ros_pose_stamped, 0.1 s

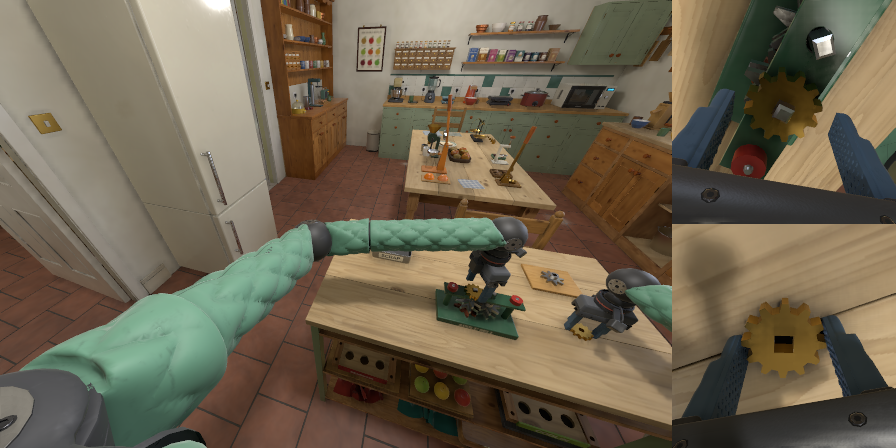R 746 -584 814, 0 0 -100, 12 99 0, 55. L 711 -246 930, 0 0 -100, -96 -28 0, 70. Base. Camera 147 19 1499, 77 25 -58, 31 -95 -1
right_pose: {position: {x: 0.7462, y: -0.5836, z: 0.8140}, orientation: {x: 0.062, y: 0.998, z: 0.000, w: 0.000}}
right_gripper: {position: 0.0553}
left_pose: {position: {x: 0.7105, y: -0.2460, z: 0.9304}, orientation: {x: -0.799, y: 0.602, z: 0.000, w: 0.000}}
left_gripper: {position: 0.0700}
base: {forward: 0.0000, left: 0.0000, turn_left: 0.000}

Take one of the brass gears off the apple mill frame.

right_pose: {position: {x: 0.7461, y: -0.5831, z: 0.8127}, orientation: {x: 0.062, y: 0.998, z: 0.000, w: 0.002}}
right_gripper: {position: 0.0454}
left_pose: {position: {x: 0.7104, y: -0.2463, z: 0.9176}, orientation: {x: -0.799, y: 0.602, z: -0.001, w: 0.000}}
base: {forward: 0.0000, left: 0.0001, turn_left: 0.000}
